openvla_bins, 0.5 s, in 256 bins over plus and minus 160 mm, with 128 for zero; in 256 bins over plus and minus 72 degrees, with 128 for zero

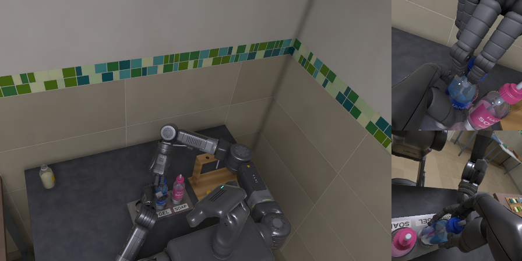R -146 214 1441, -13 69 71, -26 67 -70, 26, tips 15 27 124, 24 68 125, 6 68 125, -10 40 59, -22 40 53. L -156 273 1503, 52 2 85, 70 56 -44, 47, tips 14 -14 124, 24 -75 125, 6 -77 125, -10 -43 56, -22 -41 51. Base. Camera 1382, 13 -69 -71

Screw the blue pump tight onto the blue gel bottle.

128 128 129 119 178 180 28 129 133 124 128 125 127 128 125 127 128 129 127 128 129 126 128 128 128 128 128 128 86 128 128 128 128 128 128 128 128 128 128 128 128 128 128 128 128 128 128
